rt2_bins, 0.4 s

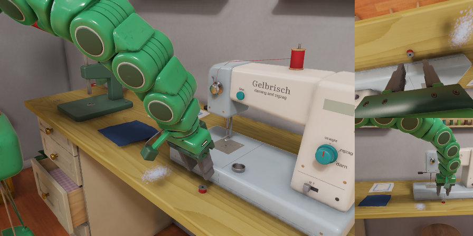R 614 486 864, -5 41 -91, -99 -11 1, 42. Camera 1031 102 1217, -74 56 -38, 61 79 0

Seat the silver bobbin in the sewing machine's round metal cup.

0 131 129 117 128 127 128 160
